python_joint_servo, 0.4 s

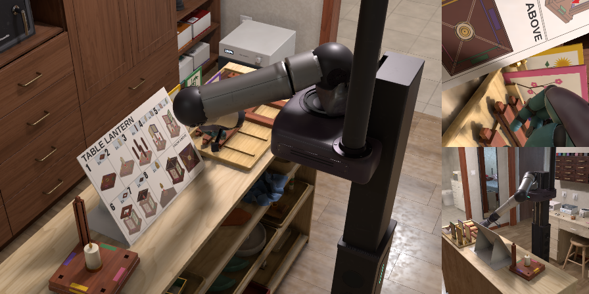R joints -35 105 -47 102 6 -35 35, 489 -189 919, -1 -57 -82, 100 0 -1, 10, tips 16 29 123, 16 64 124, 6 43 73, -10 40 65, -21 39 59. Torso joints 980. Base. Camera -353 1294 2148, 39 -70 -60, -87 -49 0
arm.servo_j([-0.616, 1.834, -0.825, 1.780, 0.105, -0.613, 0.609])
arm.gripper.move(0.010)
arm.move_thumb(0.016, 0.029, 0.123)
arm.move_index(0.016, 0.064, 0.124)
arm.move_middle(0.006, 0.043, 0.073)
arm.move_ring(-0.010, 0.040, 0.065)
arm.move_little(-0.021, 0.039, 0.059)
torso.move(0.980)
base.move(0.000, 0.000, 0.000)

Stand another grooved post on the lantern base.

arm.servo_j([-0.577, 1.932, -0.820, 1.676, 0.169, -0.607, 0.590])
arm.gripper.move(0.016)
arm.move_thumb(0.015, 0.024, 0.125)
arm.move_index(0.015, 0.070, 0.126)
arm.move_middle(0.006, 0.043, 0.074)
arm.move_ring(-0.010, 0.040, 0.066)
